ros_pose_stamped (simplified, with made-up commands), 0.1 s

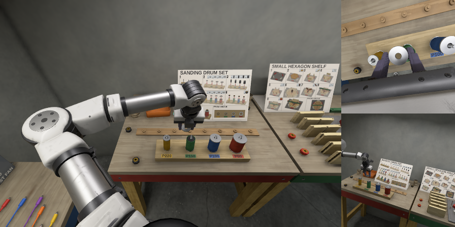R 698 -68 168, 29 0 -96, 0 -100 0, 41. Base. Head 0 41. Camera 254 0 633, 75 0 -66, 0 -100 0
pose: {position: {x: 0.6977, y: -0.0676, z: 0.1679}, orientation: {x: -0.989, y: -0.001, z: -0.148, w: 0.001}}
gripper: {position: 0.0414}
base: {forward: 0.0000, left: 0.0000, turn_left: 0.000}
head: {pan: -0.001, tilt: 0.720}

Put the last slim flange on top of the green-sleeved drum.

pose: {position: {x: 0.6854, y: -0.0913, z: 0.1547}, orientation: {x: -0.989, y: 0.000, z: -0.148, w: 0.001}}
gripper: {position: 0.0316}
base: {forward: 0.0001, left: 0.0000, turn_left: 0.000}
head: {pan: -0.002, tilt: 0.720}
